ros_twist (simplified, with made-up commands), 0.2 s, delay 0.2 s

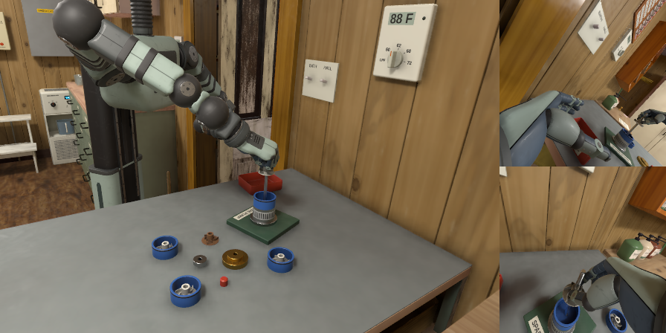R 557 -244 172, 1 52 -85, 100 4 4, 4, tips 15 28 104, 13 51 105, 5 38 53, -8 36 47. L 369 60 132, 40 -92 -3, -92 -40 -1, 80, tips 12 7 104, 18 -86 105, 3 -85 105, -10 -86 102. Base. Camera 752 -984 470, -29 88 -37, 95 32 4

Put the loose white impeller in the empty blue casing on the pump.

right_twist: {linear: {x: -0.001, y: -0.004, z: -0.130}, angular: {x: 0.00, y: 0.00, z: 0.00}}
right_gripper: {position: 0.000}
right_thumb: {thumb_x: 0.000, thumb_y: 0.000, thumb_z: 0.000}
right_index: {index_x: 0.000, index_y: 0.000, index_z: 0.000}
right_middle: {middle_x: 0.000, middle_y: 0.000, middle_z: 0.000}
right_ring: {ring_x: 0.000, ring_y: 0.000, ring_z: 0.000}
left_twist: {linear: {x: 0.000, y: 0.000, z: 0.000}, angular: {x: 0.00, y: 0.00, z: 0.00}}
left_gripper: {position: 0.079}
left_thumb: {thumb_x: 0.000, thumb_y: 0.000, thumb_z: 0.000}
left_index: {index_x: 0.000, index_y: 0.000, index_z: 0.000}
left_middle: {middle_x: 0.000, middle_y: 0.000, middle_z: 0.000}
left_ring: {ring_x: 0.000, ring_y: 0.000, ring_z: 0.000}
cmd_vel: {linear: {x: 0.000, y: 0.000}, angular: {z: 0.00}}
